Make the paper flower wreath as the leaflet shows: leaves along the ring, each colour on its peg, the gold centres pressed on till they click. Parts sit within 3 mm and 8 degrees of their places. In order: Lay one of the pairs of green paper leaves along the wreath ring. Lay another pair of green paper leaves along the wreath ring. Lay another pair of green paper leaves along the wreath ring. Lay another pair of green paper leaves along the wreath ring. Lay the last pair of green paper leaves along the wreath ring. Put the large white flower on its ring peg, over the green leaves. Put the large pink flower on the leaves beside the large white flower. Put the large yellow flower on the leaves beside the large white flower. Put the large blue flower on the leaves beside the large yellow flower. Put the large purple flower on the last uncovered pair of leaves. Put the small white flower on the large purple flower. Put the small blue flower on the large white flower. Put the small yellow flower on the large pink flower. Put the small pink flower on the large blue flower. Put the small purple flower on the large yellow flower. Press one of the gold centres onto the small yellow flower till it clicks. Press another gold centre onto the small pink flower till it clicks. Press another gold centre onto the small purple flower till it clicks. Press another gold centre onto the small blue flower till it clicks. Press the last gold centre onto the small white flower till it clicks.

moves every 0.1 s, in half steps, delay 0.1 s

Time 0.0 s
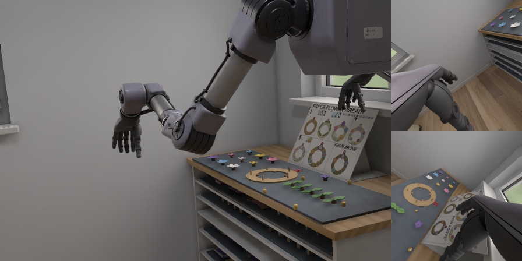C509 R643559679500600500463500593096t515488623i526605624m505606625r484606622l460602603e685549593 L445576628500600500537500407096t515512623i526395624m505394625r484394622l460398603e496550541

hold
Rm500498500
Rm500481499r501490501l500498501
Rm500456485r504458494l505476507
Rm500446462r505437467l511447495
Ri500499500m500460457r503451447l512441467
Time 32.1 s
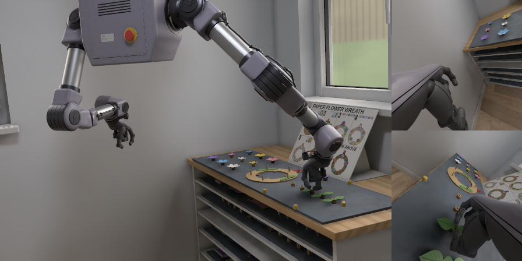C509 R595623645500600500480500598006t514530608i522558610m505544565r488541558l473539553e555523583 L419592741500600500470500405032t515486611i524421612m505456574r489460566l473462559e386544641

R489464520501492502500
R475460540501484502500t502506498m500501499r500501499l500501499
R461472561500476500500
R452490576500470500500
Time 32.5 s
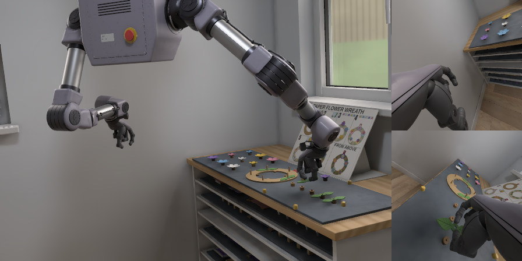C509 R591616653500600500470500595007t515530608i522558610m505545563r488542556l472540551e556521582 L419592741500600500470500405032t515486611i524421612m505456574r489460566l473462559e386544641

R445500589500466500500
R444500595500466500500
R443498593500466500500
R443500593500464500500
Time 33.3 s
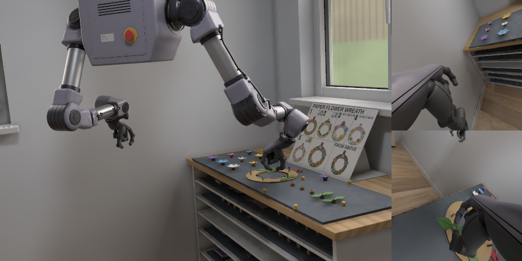C509 R566616693500600500426500567007t515530609i522558610m505545562r488543556l472540551e538546619 L419592741500600500470500405032t515486611i524421612m505456574r489460566l473462559e387544641

R442500591500466500500
R441502594500466500500
R448506585500468500500
R456510572500472500500
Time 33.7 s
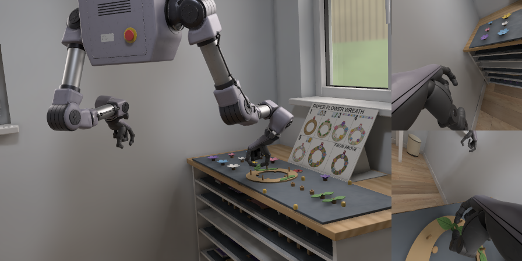C509 R554617712500600500411500546007t515530609i522558610m505545562r488543556l472540551e530547643 L419592741500600500470500405032t515486611i524421612m505456574r489460566l473462559e387544641

R470510547499480498500
R484510528499490498500
R493514511500496500500
R498516504
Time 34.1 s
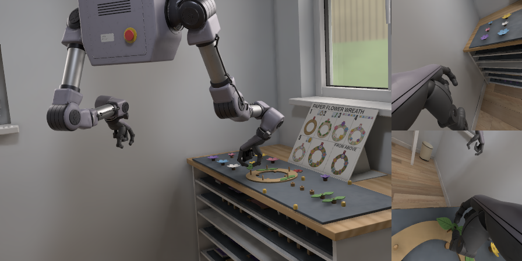C509 R549619719500600500407500537007t515530609i522558610m505545562r488543556l472540551e527545654 L419592741500600500470500405032t515486611i524421612m505456574r489460566l473462559e386544641

R500512500
hold
hold
hold
hold
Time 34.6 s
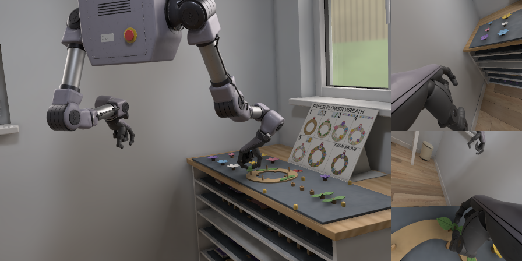C509 R549621719500600500407500537007t515530609i522558610m505545562r488543556l472540551e528544655 L419592741500600500470500405032t515486611i524421612m505456574r489460566l473462559e386544641

R501502497
R501506497
R500510500
R501516502
R500520500
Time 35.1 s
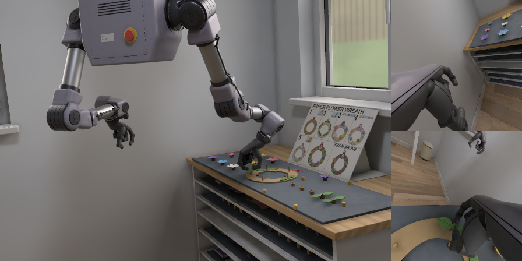C509 R549623719500600500407500537007t515530609i522558610m505545562r488543556l472540551e528544656 L419592741500600500470500405032t515486611i524421612m505456574r489460566l473462559e386544641

R500518500
R500516500t501505498i500495497
R500510500t500502499i500498499
Rt500499500i500501500
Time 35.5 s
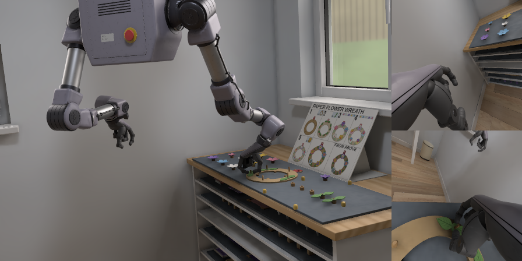C509 R549626719500600500407500537007t515530609i522558610m505545562r488543556l472540551e529543657 L419592741500600500470500405032t515486611i524421612m505456574r489460566l473462559e386544641

hold
Rt500498500i500502500
Rt500497500i500505500m500499504r500499503l500499503
Rt501495500i501508500m500499506r500499505l500499504
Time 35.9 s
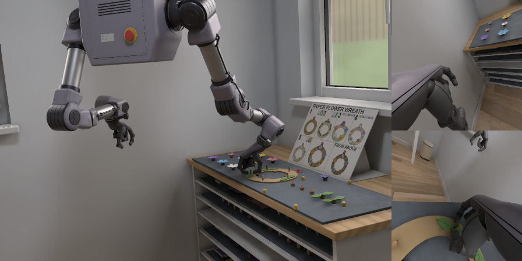C509 R549626719500600500407500537010t515528608i522561610m505545563r488542557l472539552e529543657 L419592741500600500470500405032t515486611i524421612m505456574r489460566l473462559e386544641

Rt501497500i501506500m500500506r500499505l500499505
Rt500499500m500500506r500499506l500499504
Rt500501500m500499505r500499505l500499504
Rm500499504
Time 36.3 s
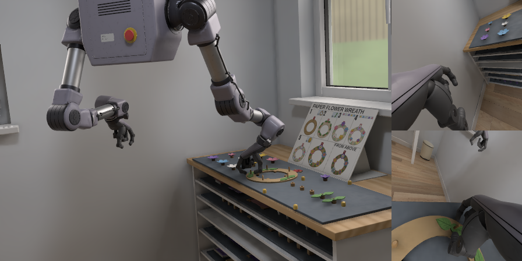C509 R549626719500600500407500537015t516525608i523567610m505544572r489540564l473538558e529543657 L419592741500600500470500405032t515486611i524421612m505456574r489460566l473462559e386544641

hold
Rr500500501
Rm500500501
hold
R500496500
R500472500
R502450496500502500500t500499500i500501499
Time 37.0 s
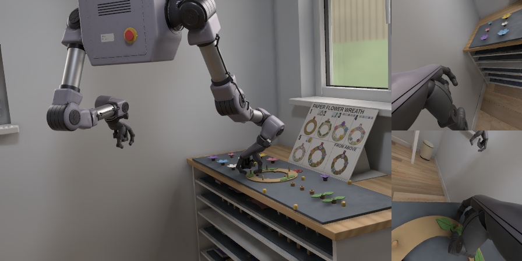C509 R549625719500600500407500537014t516526608i523567610m505543574r489540566l473538559e528544656 L419592741500600500470500405032t515486611i524421612m505456574r489460566l473462559e386544641

R511450480500506500500
R524466458498512501500
R538484434498520501500
R549494417500528500500
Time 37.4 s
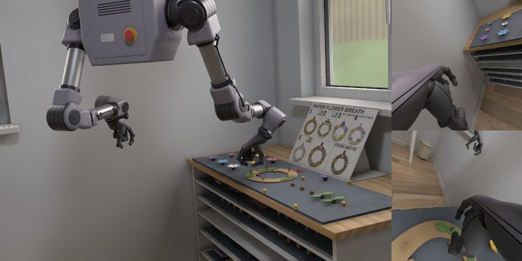C509 R553616713500600500410500543015t516525608i523568609m505543574r489540566l473538559e530547643 L419592741500600500470500405032t515486611i524421612m505456574r489460566l473462559e386544641

R554500405500530500500
R556502401501532502500
R559502402501532502500
R558500400500532500500
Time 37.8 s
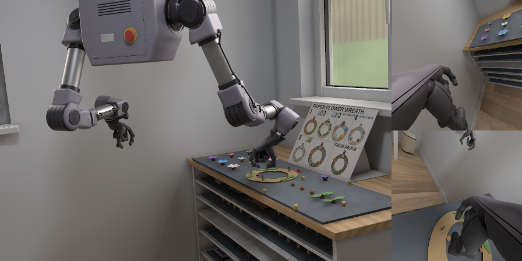C509 R564616693500600500422500563016t516525608i523568609m505543574r489540566l473538559e539546617 L419592741500600500469500405032t515486611i524421612m505456574r489460566l473462559e386544641

R557500403500532500500
R557500403500530500500
R557500403500530500500
R557500403500532500500
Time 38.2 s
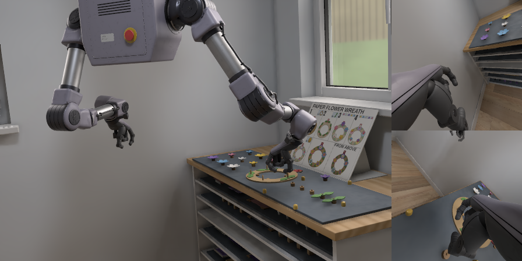C509 R577616672500600499438501579016t516525608i523568609m505543574r489540566l473538559e549535595 L419592741500600500469500405032t515486611i524421612m505456574r489460566l473462559e386544641

R556502401501532502500
R557502403502530499500
R559500402500532500500
R555502406500530500500
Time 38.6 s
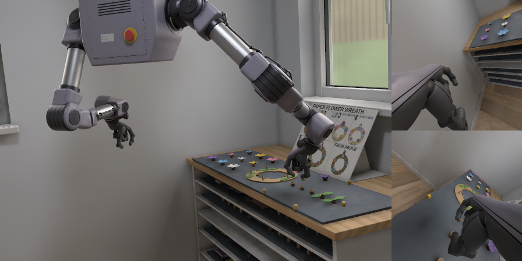C509 R589616651500600500459500591016t516525608i523568609m505543574r489540566l473538559e558519581 L419592741500600500469500405032t515486611i524421612m505456574r489460566l473462559e386544641

R551508416500526500500
R544514424500524500500
R530514448500518500500
R515514470500510500500
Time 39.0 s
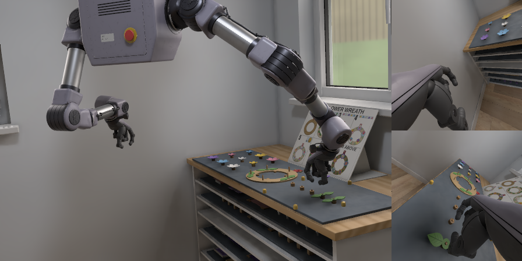C509 R600618634500600500477500597016t516525608i523568609m505543574r489540566l473538559e561512578 L419592741500600500469500405032t515486611i524421612m505456574r489460566l473462559e386544641

R506510487
hold
hold
hold
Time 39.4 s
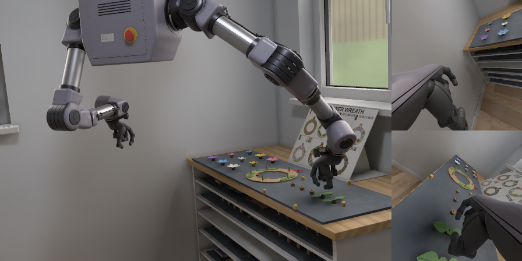C509 R601619631500600500480500598016t516525608i523568609m505543574r489540566l473538559e561513579 L419592741500600500470500405032t515486611i524421612m505456574r489460566l473462559e386544641

R500512500
R502524499
R500526500
R500524500
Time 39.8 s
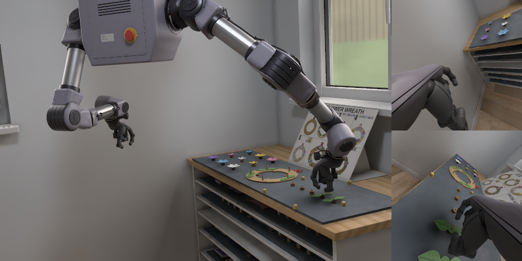C509 R601623631500600500480500598016t516525608i523568609m505543574r489540566l473538559e559517581 L419592741500600500470500405032t515486611i524421612m505456574r489460566l473462559e386544641

R500518500
R498510501
R500504500
hold
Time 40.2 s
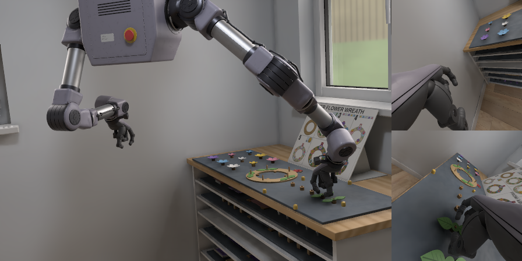C509 R601626631500600500480500598016t516525608i523568609m505543574r489540566l473538559e558520583 L419592741500600500470500405032t515486611i524421612m505456574r489460566l473462559e386544641

hold
Rt500502500i500499500
Rt500505500i500496500
Ri500496500
Ri500496500
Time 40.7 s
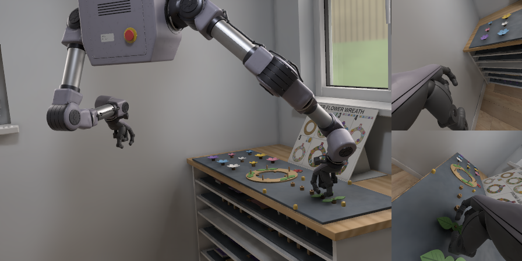C509 R601626631500600500480500598010t516529608i522565609m505543574r489540566l473538559e558520583 L419592741500600500470500405032t515486611i524421612m505456574r489460566l473462559e386544641

Ri500496500
Rt500501500i500496500
Rt500502500i500495500
Rt500503500i500500501
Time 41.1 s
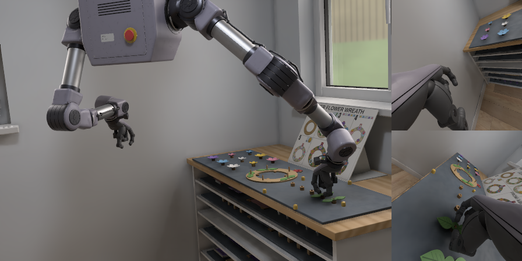C509 R601626631500600500480500598006t516531609i522560610m505543574r489540566l473538559e558520583 L419592741500600500470500405032t515486611i524421612m505456574r489460566l473462559e386544641

Rt500501499i500499499m500500499
Rt501503498i500497498m500500497r500500497l500500498
Ri500496498
Rt500503499i499495499m500500497r500500497l500500497
Rt500504498i499495498m500500497r500500497
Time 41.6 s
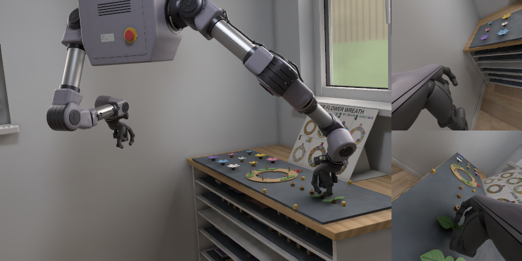C509 R601626631500600500480500598006t516531608i522560609m505543571r489540563l473538557e558520583 L419592741500600500470500405032t515486611i524421612m505456574r489460566l473462559e386544641

Rt500505498m500500497l500500498
Rt501506498i500495498m500500497r500500497l500500498
hold
R499496498m500500497r500501497l500501498
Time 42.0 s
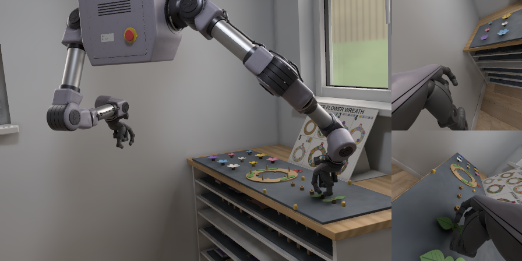C509 R601626631500600500480500598006t515531608i522560609m505543567r489540560l473538555e558520583 L419592741500600500470500405032t515486611i524421612m505456574r489460566l473462559e386544641

R499488498
R502480499m500500497r500501498l500501498
R501474502
R490464519500508500500m500501498r500501498l500501498
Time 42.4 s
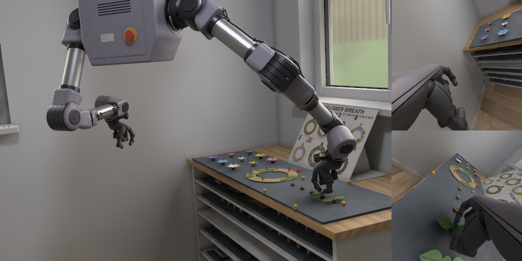C509 R601622631500600500480500598006t515531608i522560610m505543564r488542557l473539552e560516580 L419592741500600500470500405032t515486611i524421612m505456574r489460566l473462559e386544641

R474458538500516500500
R459472561500524500500
R449492576500530500500
R444500583503534501500
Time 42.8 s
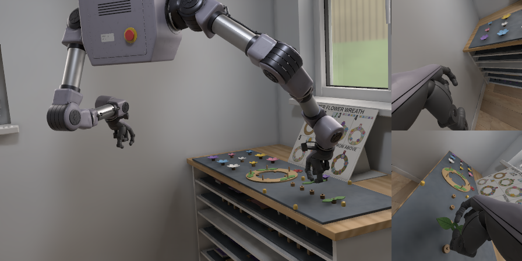C509 R593616643500600499496501600006t515531608i522560610m505544563r488542556l472540551e557513574 L419592741500600500470500405032t515486611i524421612m505456574r489460566l473462559e386544641

R445500585502536499500
R446500586502536499500
R444502592502536499500
R441502594499538498500
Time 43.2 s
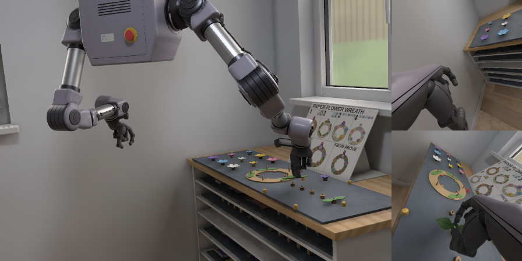C509 R582616661499600500522500598006t515531608i522560610m505544563r488542556l472540551e538531577 L419592741500600500470500405032t515486611i524421612m505456574r489460566l473462559e386544641

R437500596499540498500
R439502595499540498500
R441502594500540500500
R446506586500536500500
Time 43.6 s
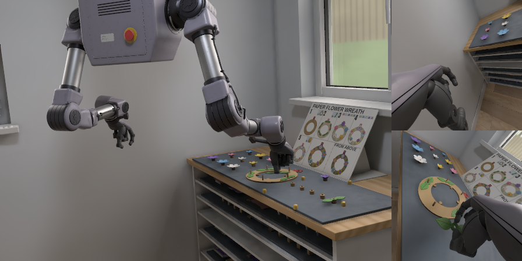C509 R568616682499600500550500586006t515531608i522560610m505544563r488542556l472540551e513547596 L419592741500600500470500405032t515486611i524421612m505456574r489460566l473462559e387544641

R452510574499530498500
R464512553499522498500
R476512535500514500500
R488516516
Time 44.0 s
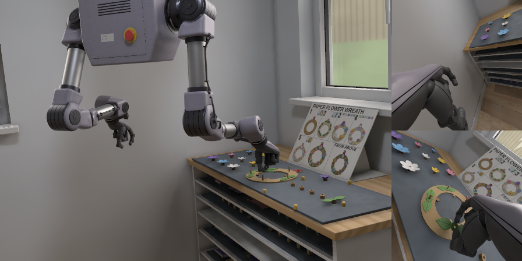C509 R560618694499600500565501576006t515531608i522560610m505544563r488542556l472540551e500552611 L419592741500600500470500405032t515486611i524421612m505456574r489460566l473462559e386544641

R499516505i500494496r500501500l500501500
R500514500
hold
hold
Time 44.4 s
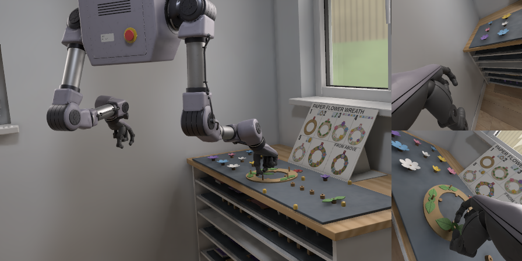C509 R560621695499600500565501576006t515531608i522559609m505544563r488543555l472541551e499552612 L419592741500600500470500405032t515486611i524421612m505456574r489460566l473462559e386544641

R499502498501510497500
R501506497501520497500
R499510498500514500500
R500510500
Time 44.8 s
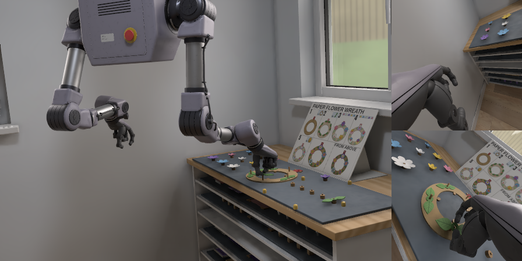C509 R560622694500600500571500570006t515531608i522559609m505544563r488543555l472541551e498552613 L419592741500600500470500405032t515486611i524421612m505456574r489460566l473462559e386544641

R500514500
R500520500
R500520500
R500518500t502504498i500496498
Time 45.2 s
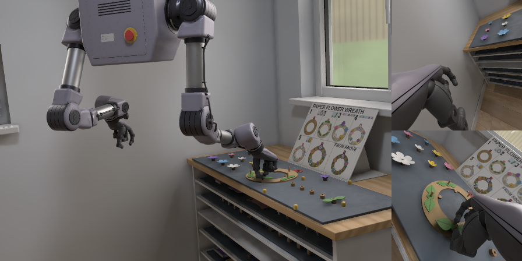C509 R560626694500600500571500570006t515531608i522559609m505544563r488543555l472541551e498552614 L419592741500600500470500405032t515486611i524421612m505456574r489460566l473462559e386544641

Rt501501500i500499500
Rt500499500i500501500
R500500500
Rt499499500i500502500
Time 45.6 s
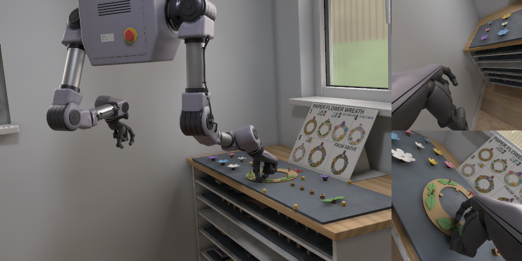C509 R560627694500600500571500570007t515530609i522560609m505544563r488543555l472541551e498552615 L419592741500600500470500405032t515486611i524421612m505456574r489460566l473462559e386544641

Rt500496500i501505500m500499505r500498504l500498503
Ri500506500m500499507r500499505l500499504
Rm500499507r500499505l500499504
Rm500500506r500499505l500499505
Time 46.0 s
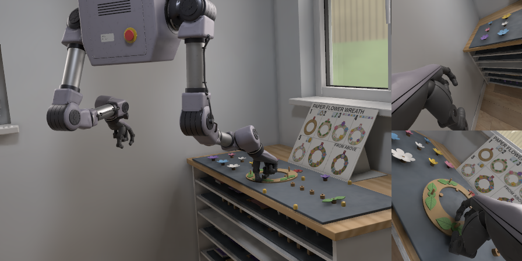C509 R560627694500600500571500570013t515527608i523566609m505543570r488542560l473539555e498552615 L419592741500600500470500405032t515486611i524421612m505456574r489460566l473462559e386544641

Rr500499505
Rr500499504l500499503
Rm500500501
hold
hold
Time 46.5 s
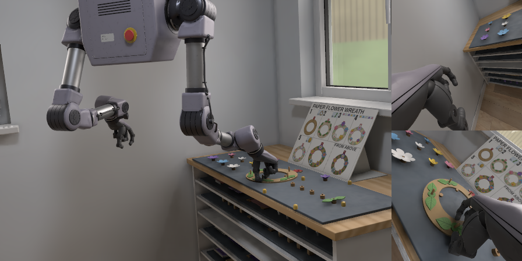C509 R560627694500600500571500570014t515526609i523566609m505543574r489540566l473538559e498552615 L419592741500600500470500405032t515486611i524421612m505456574r489460566l473462559e386544641

R500470500
R502442499500502500500t500499500i500501501
R506444490500508500500
R511464480498516501500i500501500
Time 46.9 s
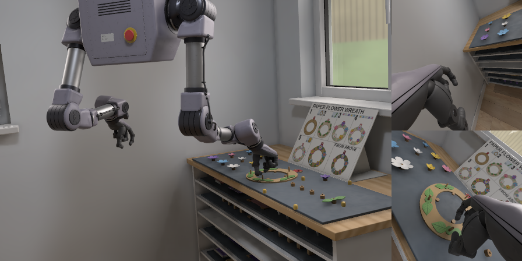C509 R560618694500600500573499568015t515525608i523567610m505543574r489540566l473538559e497552612 L419592741500600500470500405032t515486611i524421612m505456574r489460566l473462559e386544641

R518482467498524501500
R524494461500530500500
R525500456500536500500
R524502454500536500500
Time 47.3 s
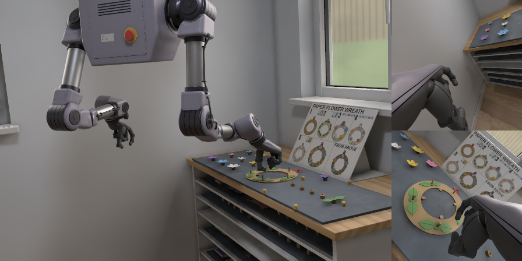C509 R565616686500600500586500551015t515525609i523567609m505543574r489540566l473538559e498551608 L419592741500600500470500405032t515486611i524421612m505456574r489460566l473462559e386544641

R526500453499538498500
R528500452499538498500
R529500454500536500500
R527500455500536500500
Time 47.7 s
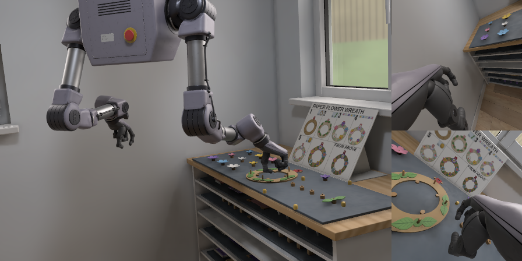C509 R571616676500600501597500525015t515525609i523567609m505543574r489540566l473538559e501550603 L419592741500600500470500405032t515486611i524421612m505456574r489460566l473462559e386544641

R528500452497538499500
R525502451497538499500
R526502453500538500500
R526500453500536500500
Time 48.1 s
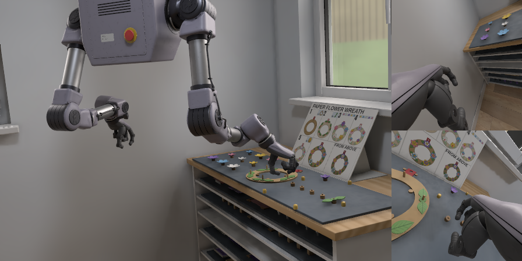C509 R576616665500600500600500497015t515525609i523567609m505543574r489540566l473538559e506549600 L419592741500600500470500405032t515486611i524421612m505456574r489460566l473462559e386544641

R528500452498536501500
R526500453498536501500
R529500454499538498500
R528500452499538498500
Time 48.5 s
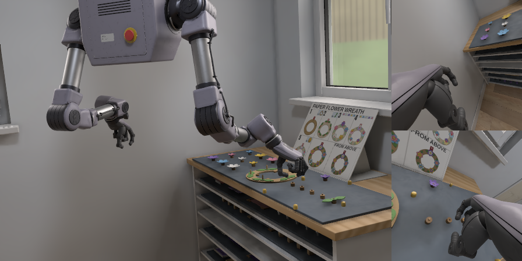C509 R582616655500600500596500470015t515525609i523567609m505543574r489540566l473538559e512548597 L419592741500600500470500405032t515486611i524421612m505456574r489460566l473462559e386544641

R526500453500538500500
R527500455498536501500
R527500455498536501500
R527498455500536500500
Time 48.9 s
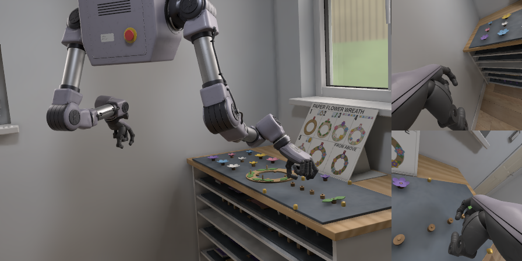C509 R588616645500600500584500445015t515525609i523567609m505543574r489540566l473538559e519546595 L419592741500600500470500405032t515486611i524421612m505456574r489460566l473462559e386544641

R526498453500536500500
R528500452498538501500
R528500452498538501500
R527500455498536501500
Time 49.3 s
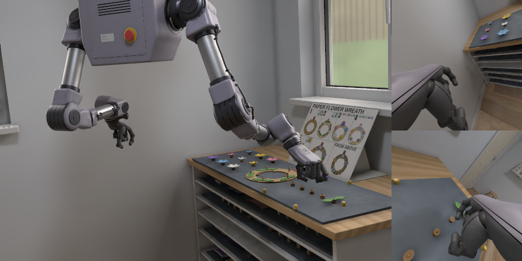C509 R594616635500600500565500424015t515525609i523567609m505543574r489540566l473538559e527543593 L419592741500600500470500405032t515486611i524421612m505456574r489460566l473462559e386544641

R526500453498536501500
R526500453500538500500
R529498454500538500500
R527500455498536501500
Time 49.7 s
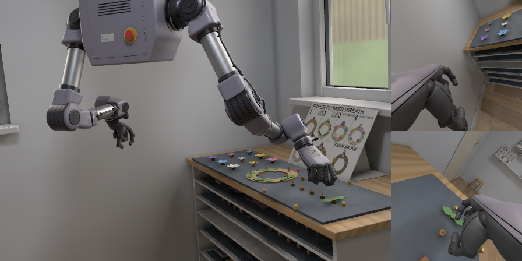C509 R600616624500600500541500409015t515525609i523567609m505543574r489540566l473538559e536540591 L419592741500600500470500405032t515486611i524421612m505456574r489460566l473462559e386544641

R524506458500532500500
R520512463500528500500
R513516474498520501500
R508514486498512501500
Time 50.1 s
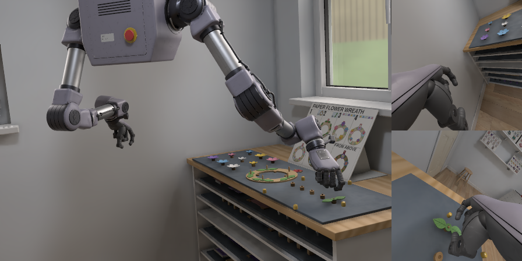C509 R604618617500600500522500402015t515525609i523567609m505543574r489540566l473538559e542537592 L419592741500600500470500405032t515486611i524421612m505456574r489460566l473462559e386544641

hold
R501502497
hold
hold
R500512500
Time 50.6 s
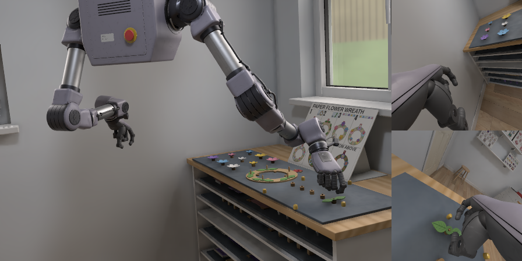C509 R605619616499600500520500402015t515525609i523567609m505543574r489540566l473538559e542538593 L419592741500600500470500405032t515486611i524421612m505456574r489460566l473462559e386544641

R502524499
R501528502
R501524502
R500518500
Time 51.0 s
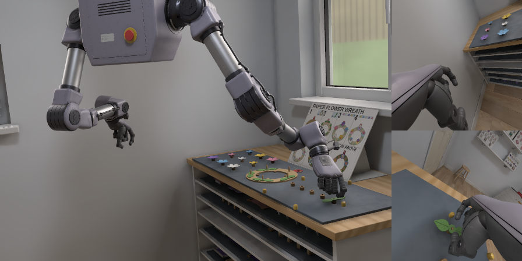C509 R605624616499600500520500402015t515525609i523567609m505543574r489540566l473538559e541540597 L419592741500600500470500405032t515486611i524421612m505456574r489460566l473462559e386544641

R500510500
hold
hold
Rt500502500i500499500
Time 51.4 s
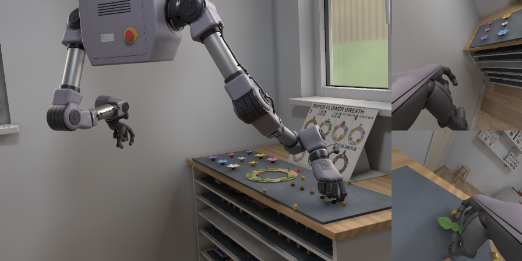C509 R605626616499600500520500402015t515525609i523567609m505543574r489540566l473538559e540540598 L419592741500600500470500405032t515486611i524421612m505456574r489460566l473462559e386544641

Rt500505500i499495500
hold
Ri499495500
Rt500502500i499495500
Ri499495500
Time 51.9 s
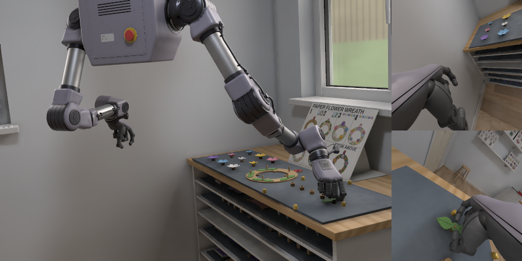C509 R605626616499600500520500402007t515530609i522562609m505543574r489540566l473538559e540540598 L419592741500600500470500405032t515486611i524421612m505456574r489460566l473462559e386544641

Rt500502500i500498500
Rt501500499i500499499
Rt501503498i500497498m500500498r500500498l500500498
Rt501502498m500500497r500500497
